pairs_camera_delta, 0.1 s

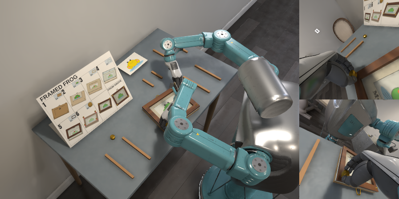R 143 -88 1524, 3 65 76, 33 71 -62, 18, tips 15 30 124, 24 62 125, 7 62 125. L 83 120 1369, -5 64 77, 65 -56 51, 18, tips 16 -30 125, 24 -63 126, 7 -63 125. Base. Camera 1234, -1 -60 -80

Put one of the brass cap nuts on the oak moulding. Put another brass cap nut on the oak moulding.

R: position x=+0 y=+5 z=+6 rotation rx=+0.0 ry=-0.1 rz=+0.0 grip=-15 thumb thumb_x=+2 thumb_y=+10 thumb_z=-2 index index_x=+0 index_y=-5 index_z=-1 middle middle_x=+0 middle_y=-4 middle_z=-1 | L: position x=+1 y=+4 z=+6 grip=-15 thumb thumb_x=+1 thumb_y=-7 thumb_z=-1 index index_x=-1 index_y=+5 index_z=-1 middle middle_x=+0 middle_y=+2 middle_z=-1 | base forward=+0 left=+0 turn_left=+0.0
